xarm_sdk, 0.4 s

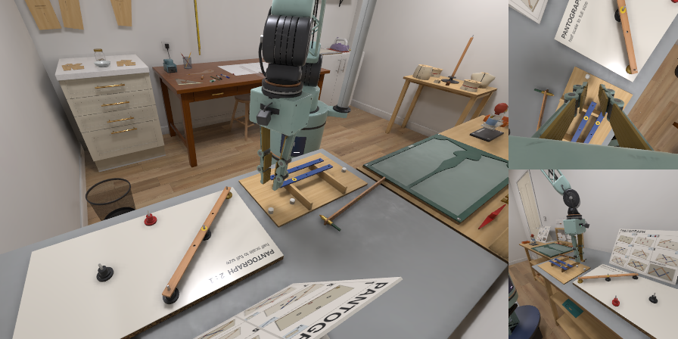R 695 -11 114, 1 -1 -100, -43 -90 0, 30. Base. Camera 1213 64 512, -79 -19 -58, -26 97 3
arm.set_servo_cartesian([694.7, -10.6, 113.8, 179.9, -1.0, -25.4])
arm.set_gripper_position(144)
base.move(0.0, 0.0, 0.0)

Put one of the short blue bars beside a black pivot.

arm.set_servo_cartesian([613.9, 42.2, 113.8, 179.9, 0.0, -35.2])
base.move(-0.1, 0.0, 0.0)
